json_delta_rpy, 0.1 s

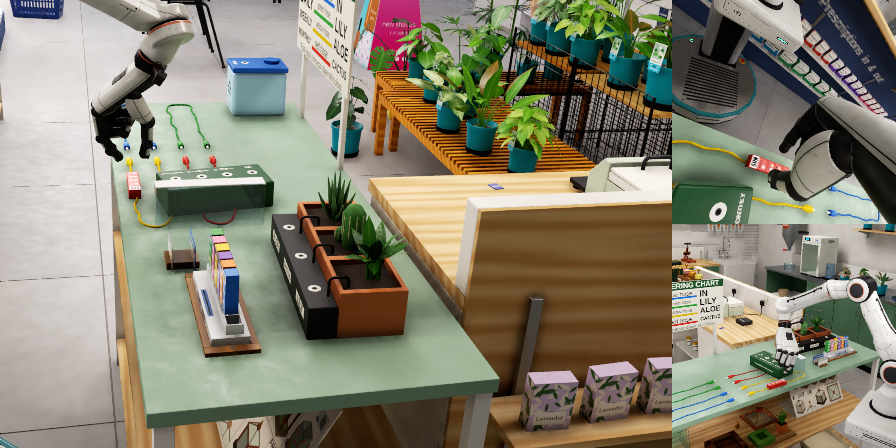R 581 25 100, 25 6 -97, -82 55 -18, 18, tips 22 39 177, 21 94 178, 9 62 106, -14 57 94, -30 55 85. Base. Camera -108 -1657 773, 54 73 -41, 82 -56 7

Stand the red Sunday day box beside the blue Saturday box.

{"arm": {"position": {"x": 0.5, "y": 1.6, "z": -8.5}, "rotation": {"roll": -1.7, "pitch": 0.4, "yaw": 3.2}}}
